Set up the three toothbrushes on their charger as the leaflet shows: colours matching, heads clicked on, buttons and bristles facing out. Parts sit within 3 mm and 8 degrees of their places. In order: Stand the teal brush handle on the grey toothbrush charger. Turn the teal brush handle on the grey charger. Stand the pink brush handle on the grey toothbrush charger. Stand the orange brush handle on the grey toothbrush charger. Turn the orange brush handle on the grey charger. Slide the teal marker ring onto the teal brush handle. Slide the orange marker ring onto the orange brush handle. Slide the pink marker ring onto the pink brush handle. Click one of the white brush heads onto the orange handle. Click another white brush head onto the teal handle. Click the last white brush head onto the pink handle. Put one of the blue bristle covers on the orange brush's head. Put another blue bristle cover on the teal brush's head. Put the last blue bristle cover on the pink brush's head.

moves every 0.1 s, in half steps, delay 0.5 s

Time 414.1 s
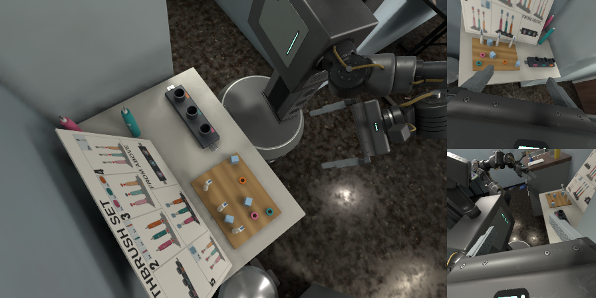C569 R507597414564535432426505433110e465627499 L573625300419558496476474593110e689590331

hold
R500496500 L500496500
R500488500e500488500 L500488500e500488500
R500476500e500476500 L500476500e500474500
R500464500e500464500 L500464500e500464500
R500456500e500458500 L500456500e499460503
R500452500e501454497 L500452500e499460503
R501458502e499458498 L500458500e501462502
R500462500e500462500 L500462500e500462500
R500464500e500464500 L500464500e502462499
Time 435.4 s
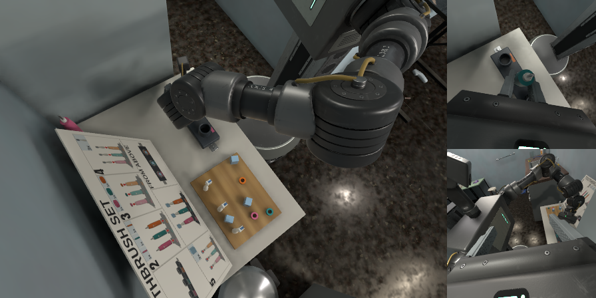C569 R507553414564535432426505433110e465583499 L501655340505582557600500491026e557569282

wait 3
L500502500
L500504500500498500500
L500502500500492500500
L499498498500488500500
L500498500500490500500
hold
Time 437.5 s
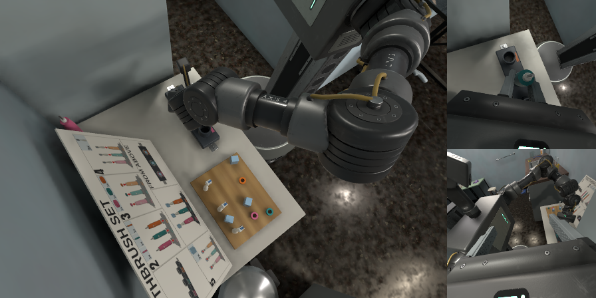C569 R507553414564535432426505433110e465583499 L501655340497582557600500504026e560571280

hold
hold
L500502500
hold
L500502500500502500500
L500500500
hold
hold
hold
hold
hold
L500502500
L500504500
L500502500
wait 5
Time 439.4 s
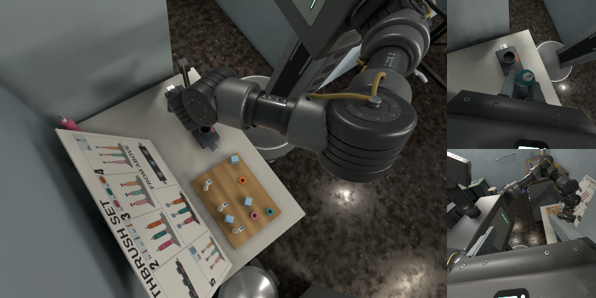C569 R507553414564535432426505433110e465583499 L501655340498582558600500503026e559571280

hold
hold
L500504500
hold
L500502500
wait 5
L500504500
L500506500
L500504500
hold
hold
L500502500
hold
hold
hold
L500506500
hold
hold
L500504500500502500500
hold
hold
hold
hold
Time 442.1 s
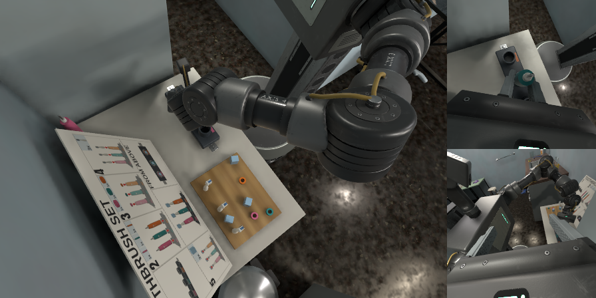C569 R507553414564535432426505433110e465583499 L501655340498582558600500503026e559571280

hold
L500506500
L500508500
L500506500
hold
L500504500
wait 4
L500508500
hold
hold
L500506500
hold
hold
hold
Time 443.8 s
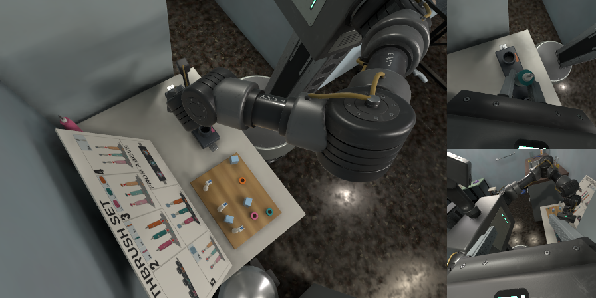C569 R507553414564535432426505433110e465583499 L501655340499582558600500503026e559571280

hold
hold
L500504500
L500502500498498501514
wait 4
L500498500500490500500
L500498500500476500500
L500500500500460500500
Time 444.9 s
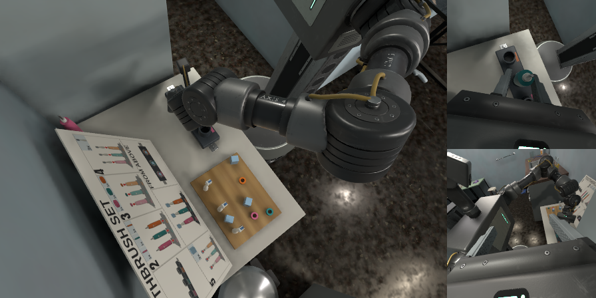C569 R507553414564535432426505433110e465583499 L501655340498582557600500503040e559571280

L497500499501446502500
L496500498501434502500e541512476
L496498498500430500500
L497498499500428500500
L498500497500428500500
L498500497500432500500
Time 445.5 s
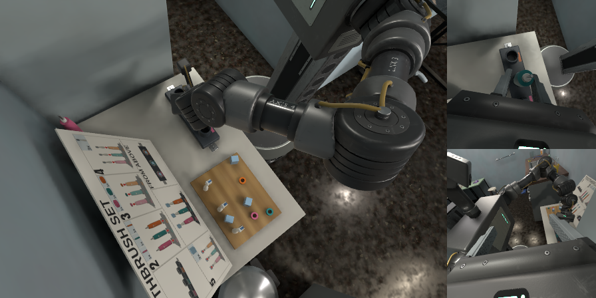C569 R507553414564535432426505433110e465583499 L501655340485582555597500526040e566574275

L498500497500440500500e471476521
L499500498500454500500
L499498498500468500500
L499500498500484500500
L500502500500496500460
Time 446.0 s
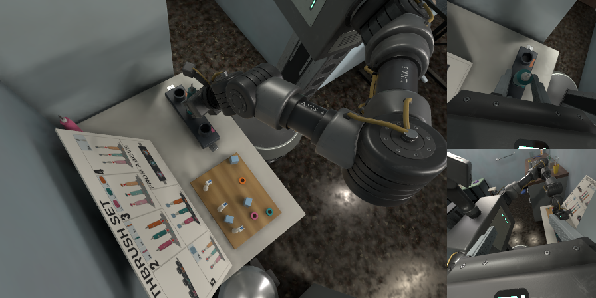C569 R507553414564535432426505433110e465583499 L500655339454582534560500580040e570574273

hold
hold
hold
hold
hold
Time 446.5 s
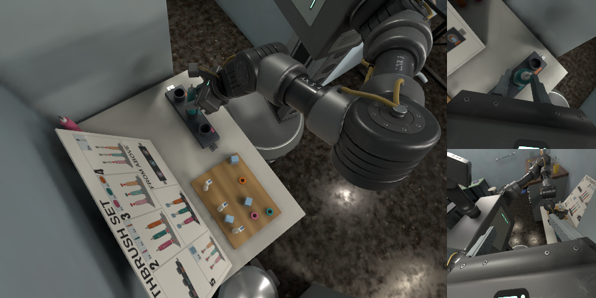C569 R507553414564535432426505433110e465583499 L500655339445582518532500595040e564570277

hold
L500498500500510500500
L501498502500522500500
L502498503500536500500
L502498503500550500500
L502498503501562502500
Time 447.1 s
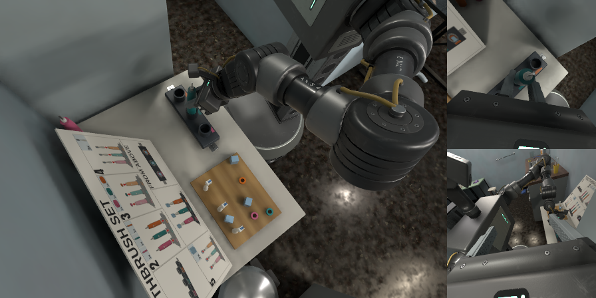C569 R507553414564535432426505433110e465583499 L500655339445582518532500595026e564570277

L504496502501568502500e513508491
L504498502500568500500
L504498502500568500500
L505500504500570500500
L504500502500570500500e453482530
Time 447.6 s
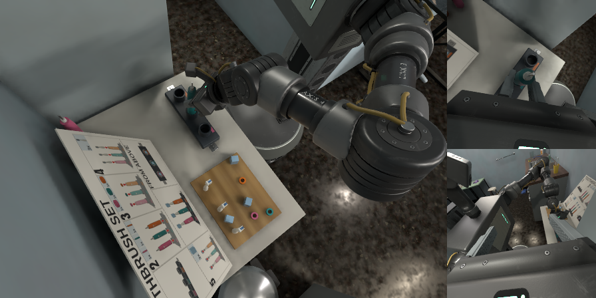C569 R507553414564535432426505433110e465583499 L500655339454582534561500580026e571575272

L504500502500570500500
L506498501500568500500
L506498501500564500500
L504500502498556501500
L503500501498542501500
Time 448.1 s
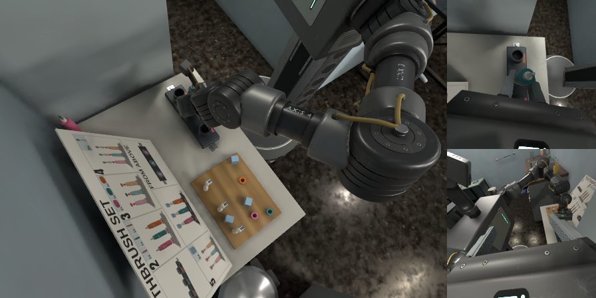C569 R507553414564535432426505433110e465583499 L501654340485582556597500526026e564573276

L503498501500528500500
L503500501500514500500
hold
hold
L501500502502500499500
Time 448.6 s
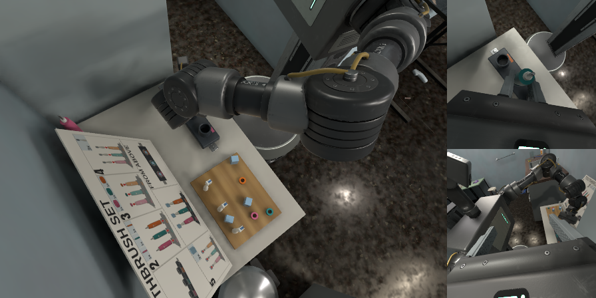C569 R507553414564535432426505433110e465583499 L502654340516582555596500472026e551567288

hold
hold
L501502502500508500500
L503502501500514500500
L503502501500516500500
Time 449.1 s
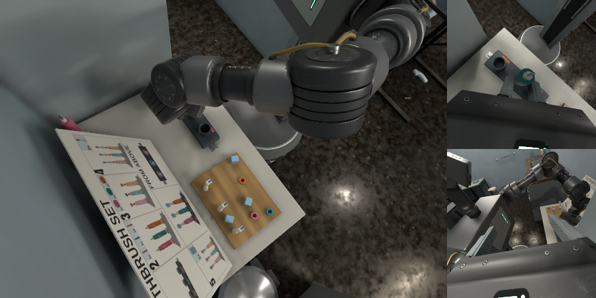C569 R507553414564535432426505433110e465583499 L502654340523582552591501459026e547565292

L501500502500514500500
L501500502500510500500
hold
hold
hold
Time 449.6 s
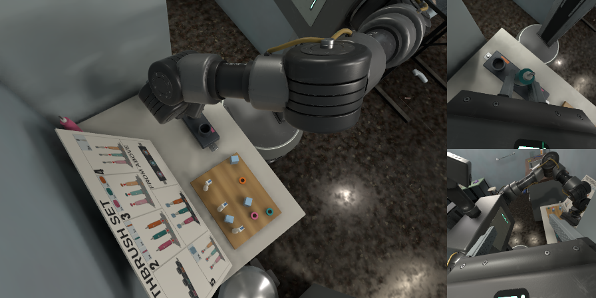C569 R507553414564535432426505433110e465583499 L502655340527582551588500453026e544564296

hold
L502500499502500499519
hold
L500500500
hold
L497494495
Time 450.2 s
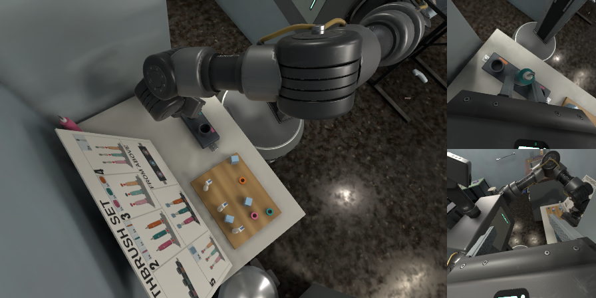C569 R507553414564535432426505433110e465583499 L502655340529582549585500448026e543564298

L489486483
L477478475
L464474471
L448472474
L429472479
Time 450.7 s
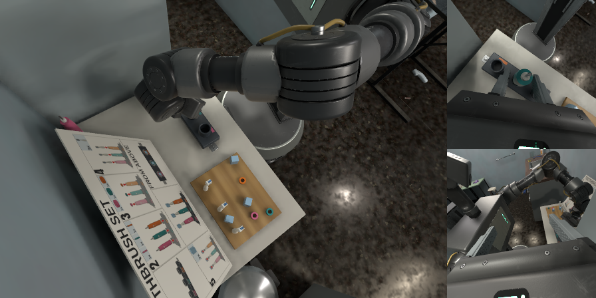C569 R507553414564535432426505433110e465583499 L502655340530582549585500448045e542564298

L422476486500492500500
L429482489500478500500
L441486490500464500497
L452490493500450500500
L458492494500444500500
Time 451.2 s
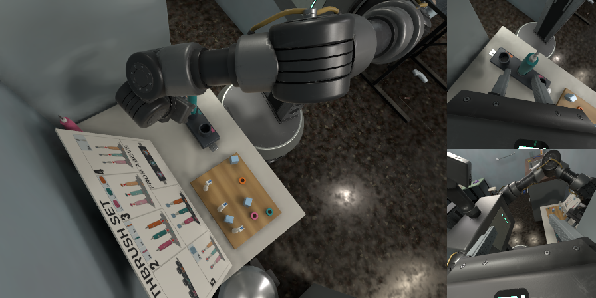C569 R507553414564535432426505433110e465583499 L492648333530582550585500448045e536563307

L461494494501442502500
L462494496501442502500
L462494493500442500500
L464494492500442500497
L464494492501442502500
